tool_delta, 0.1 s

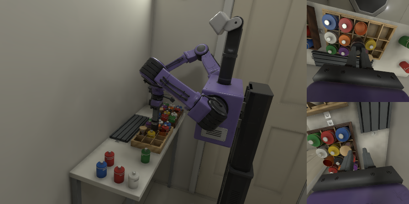R 61 553 1452, 0 100 0, -94 0 33, 30. L 62 542 1154, 0 100 0, -33 0 -94, 15. Base. Camera 677, 3 36 93, 100 -9 0

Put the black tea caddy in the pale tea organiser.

R500500500 L500500505500500501494 B500500500
